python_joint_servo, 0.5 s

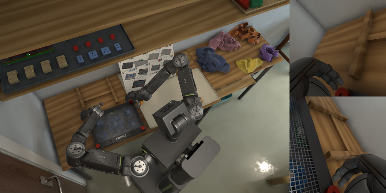R joints 110 38 -127 129 44 -55 92, 454 -88 53, 0 -1 -100, 95 31 0, 35, tips 13 16 104, 20 63 105, 5 63 105, -8 34 55, -18 33 49. L joints 101 40 -117 105 55 -73 104, 566 197 52, -1 -2 -100, -87 -49 1, 35, tips 13 -16 104, 20 -63 105, 5 -64 106, -8 -34 55, -18 -32 50. Torso joints 602. Base. Camera -42 341 1362, 31 -36 -88, -70 -71 4
right.servo_j([1.918, 0.665, -2.222, 2.247, 0.761, -0.957, 1.606])
right.gripper.move(0.035)
right.move_thumb(0.013, 0.016, 0.104)
right.move_index(0.020, 0.063, 0.105)
right.move_middle(0.005, 0.063, 0.105)
right.move_ring(-0.008, 0.034, 0.055)
right.move_little(-0.018, 0.033, 0.049)
left.servo_j([1.758, 0.705, -2.043, 1.825, 0.955, -1.270, 1.818])
left.gripper.move(0.035)
left.move_thumb(0.013, -0.016, 0.104)
left.move_index(0.020, -0.063, 0.105)
left.move_middle(0.005, -0.064, 0.106)
left.move_ring(-0.008, -0.034, 0.055)
left.move_little(-0.018, -0.032, 0.050)
torso.move(0.602)
base.move(0.000, 0.000, 0.000)

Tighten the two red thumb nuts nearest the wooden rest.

right.servo_j([1.880, 0.736, -2.188, 2.237, 0.768, -0.867, 1.421])
right.move_little(-0.018, 0.032, 0.050)
left.servo_j([1.824, 0.555, -2.143, 1.731, 1.118, -1.402, 2.114])
left.move_little(-0.017, -0.032, 0.050)
